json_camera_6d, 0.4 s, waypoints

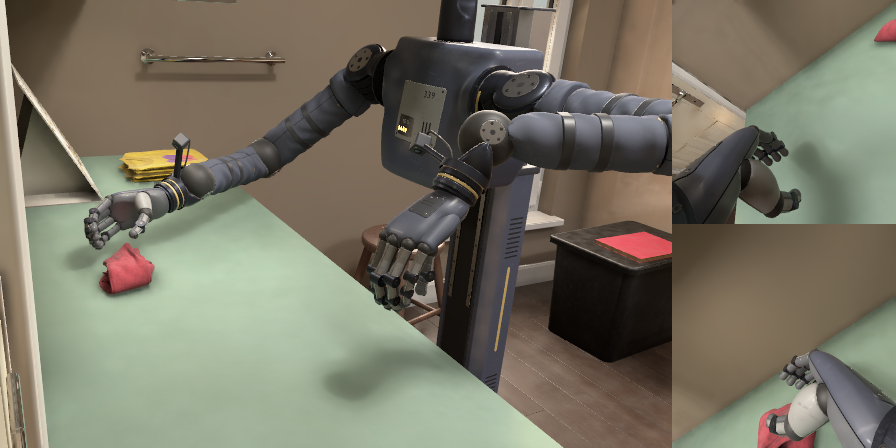R -376 11 1110, 1 57 -82, -100 -5 -4, 50, tips 15 14 125, 21 79 126, 4 79 126, -13 80 122, -28 82 109. L 86 86 846, -6 94 33, 81 -14 57, 49, tips 15 -15 124, 21 -79 125, 4 -79 125, -13 -79 122, -27 -81 109. Base. Camera 639, 6 -94 -33
{"right": {"position": [-0.376, 0.011, 1.110], "rotation": [0.068, -0.817, -0.573, -0.998, -0.053, -0.044], "gripper": 0.050, "thumb": [0.015, 0.014, 0.125], "index": [0.021, 0.079, 0.126], "middle": [0.004, 0.079, 0.126], "ring": [-0.013, 0.080, 0.122], "little": [-0.028, 0.082, 0.109]}, "left": {"position": [0.086, 0.086, 0.846], "rotation": [-0.584, -0.301, 0.754, 0.809, -0.143, 0.570], "gripper": 0.049, "thumb": [0.015, -0.015, 0.124], "index": [0.021, -0.079, 0.125], "middle": [0.004, -0.079, 0.125], "ring": [-0.013, -0.079, 0.122], "little": [-0.027, -0.081, 0.109]}, "base": [0.000, 0.000, 0.000]}

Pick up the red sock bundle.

{"right": {"position": [-0.367, -0.040, 1.142], "rotation": [0.208, -0.715, -0.668, -0.978, -0.134, -0.161], "gripper": 0.036, "thumb": [0.015, 0.022, 0.125], "index": [0.021, 0.072, 0.126], "middle": [0.004, 0.072, 0.126], "ring": [-0.013, 0.072, 0.122], "little": [-0.028, 0.076, 0.109]}, "left": {"position": [-0.010, 0.067, 0.894], "rotation": [-0.502, -0.314, 0.806, 0.862, -0.110, 0.494], "gripper": 0.034, "thumb": [0.016, -0.028, 0.123], "index": [0.021, -0.070, 0.125], "middle": [0.004, -0.073, 0.125], "ring": [-0.013, -0.076, 0.121], "little": [-0.027, -0.078, 0.109]}, "base": [0.000, 0.000, 0.000]}
